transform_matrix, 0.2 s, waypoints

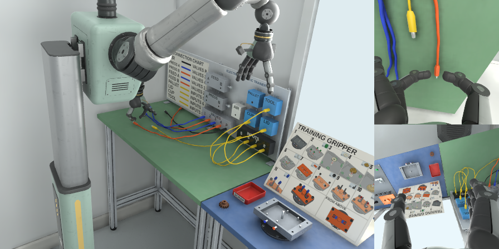R 479 -311 1337, 0 0 -100, 0 100 0, 126, tips 0 -75 145, 23 74 147, 0 74 147, -23 74 147. L 339 440 902, 5 8 -100, -97 -22 -6, 21, tips 0 20 129, 23 -103 129, 0 -18 131, -23 -102 129. Base. Camera -312 -1207 1707, 46 78 -42, 88 -48 6
right matrix: -1.000 0.001 -0.003 0.479 0.001 1.000 -0.001 -0.311 0.003 -0.001 -1.000 1.337; gripper: 0.126; thumb: 0.000 -0.075 0.145; index: 0.023 0.074 0.147; middle: 0.000 0.074 0.147; ring: -0.023 0.074 0.147
left matrix: 0.229 -0.972 0.047 0.339 -0.971 -0.224 0.085 0.440 -0.072 -0.065 -0.995 0.902; gripper: 0.021; thumb: 0.000 0.020 0.129; index: 0.023 -0.103 0.129; middle: 0.000 -0.018 0.131; ring: -0.023 -0.102 0.129
base: 0.000 0.000 0.000

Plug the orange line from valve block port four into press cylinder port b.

right matrix: -1.000 0.000 -0.002 0.478 0.000 1.000 0.000 -0.311 0.002 0.000 -1.000 1.337
left matrix: 0.229 -0.972 0.046 0.339 -0.971 -0.224 0.084 0.440 -0.071 -0.064 -0.995 0.887; gripper: 0.020; index: 0.023 -0.103 0.130; middle: 0.000 -0.019 0.131
